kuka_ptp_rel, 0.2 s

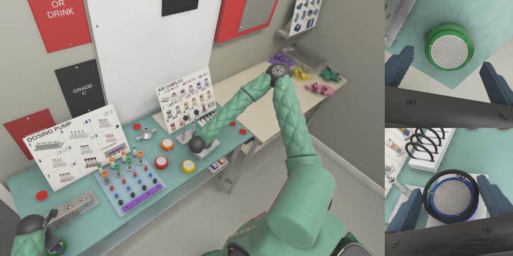R joints 119 30 -135 128 -110 104 156, 650 -252 121, 35 -76 -55, -91 -42 1, 75. L joints 76 87 -81 110 87 -85 -42, 617 622 61, 0 0 -100, -91 -42 0, 92. Torso joints 630. Base. Camera 130 460 1152, 44 -49 -75, -64 -76 12

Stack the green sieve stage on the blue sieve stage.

R: PTP_REL {A1 -0.75, A2 -0.12, A3 -0.29, A4 0.02, A5 -0.81, A6 -0.02, A7 0.90}
R: GRIP(71.6)
L: PTP_REL {A1 -1.70, A2 -0.45, A3 -0.73, A4 -0.23, A5 -1.04, A6 2.25, A7 0.34}
